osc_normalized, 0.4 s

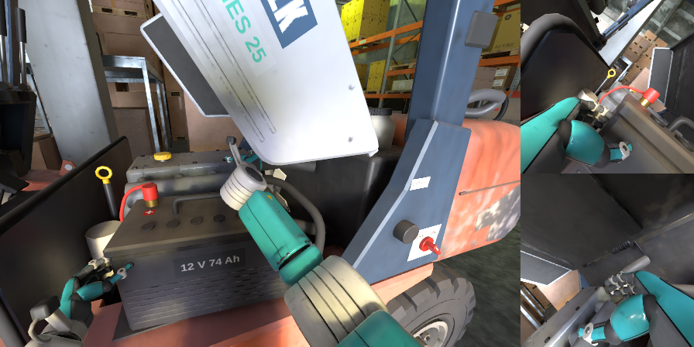R 628 -145 264, 96 28 -2, 28 -96 5, 52, tips 10 0 82, 14 62 82, 3 62 83, -8 63 81, -18 63 71. L 484 93 146, 66 -74 8, -75 -67 1, 33, tips 13 -8 82, 13 -50 82, 2 -53 82, -8 -52 80, -18 -46 72. Head -20 20. Camera 160 -25 393, 88 -32 -34, -34 -94 1

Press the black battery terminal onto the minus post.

[-0.214, -0.116, -0.047, -0.092, 0.131, -0.152, -0.66, 0.000, 0.000, 0.000, 0.000, 0.000, 0.000, 0.000, 0.000, 0.000, 0.000, 0.000, 0.000, 0.000, 0.000, 0.000, 0.003, 0.001, -0.002, 0.000, 0.000, 0.000, 0.44, 0.000, 0.000, 0.000, 0.000, 0.000, 0.000, 0.000, 0.000, 0.000, 0.000, 0.000, 0.000, 0.000, 0.000, 0.000, 0.000, 0.000]
